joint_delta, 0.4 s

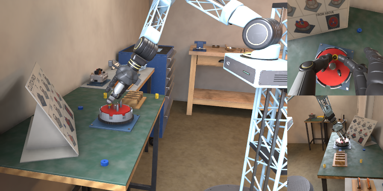R joints 46 61 58 125 55 -47 13, 725 2 961, 55 -5 -84, -8 -100 0, 12, tips 0 -19 176, 30 96 176, 0 17 178, -30 96 176. Torso joints 630. Base. Camera 664 1191 1353, -7 -95 -30, -100 6 3

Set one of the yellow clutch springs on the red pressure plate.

R498514496498485492505488t500508497i500500500m500487495r500500500 B500500500
